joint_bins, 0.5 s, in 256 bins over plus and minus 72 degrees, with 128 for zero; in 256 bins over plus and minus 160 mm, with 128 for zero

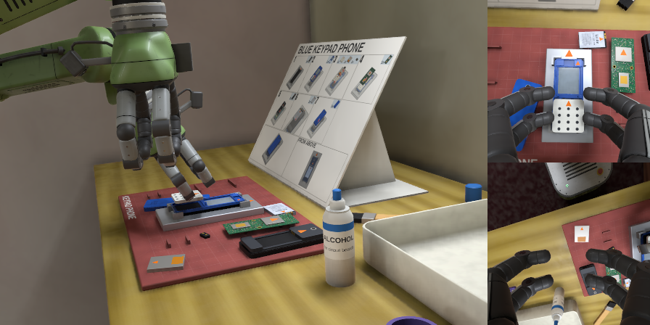R joints 2 -43 73 80 124 143 51, 382 -206 149, 0 0 -100, 33 95 0, 41, tips 18 -29 131, 18 29 131, -18 29 131, -18 -29 131. L joints -35 -21 44 73 11 -86 147, 480 -8 55, 46 -4 -89, -8 -100 0, 33, tips 18 24 131, 18 -25 130, -18 -26 131, -18 26 131. Torso joints 793. Camera 275 -785 275, 34 91 -22, 93 -36 -8

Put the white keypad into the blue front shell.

128 128 128 128 128 128 128 84 128 128 128 128 128 128 128 128 128 128 128 128 128 130 125 125 126 133 127 82 128 132 128 128 124 128 128 125 128 128 131 128 128
